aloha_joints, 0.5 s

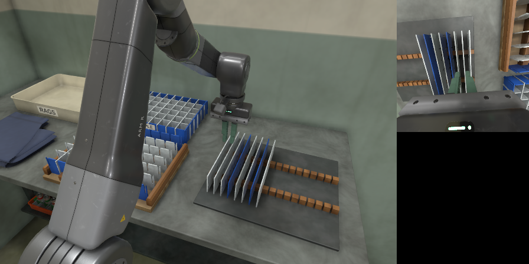R joints 3 40 80 1 59 -2, 582 -94 153, 0 1 -100, 4 100 1, 12. Torso joints 485. Base. Camera -76 -238 630, 78 29 -56, 35 -94 0
[0.059, 0.707, 1.399, 0.009, 1.034, -0.028, 0.11, 0.485, 0.000, 0.000, 0.000]

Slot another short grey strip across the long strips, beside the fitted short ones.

[0.248, 0.827, 1.175, 0.009, 1.134, -0.207, 0.11, 0.485, 0.000, 0.000, 0.000]
